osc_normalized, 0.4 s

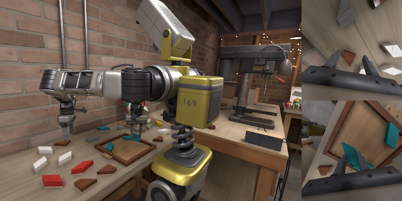R 281 -39 73, 0 0 -100, 68 73 0, 33. L 564 193 64, -1 -1 -100, -71 70 0, 67. Base. Camera -266 553 439, 60 -78 -20, -79 -62 4

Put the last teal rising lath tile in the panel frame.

[-0.028, 0.086, -0.039, 0.001, -0.008, -0.182, 0.49, 0.098, 0.058, -0.013, 0.003, -0.002, -0.180, -0.22, 0.000, 0.000, 0.000]
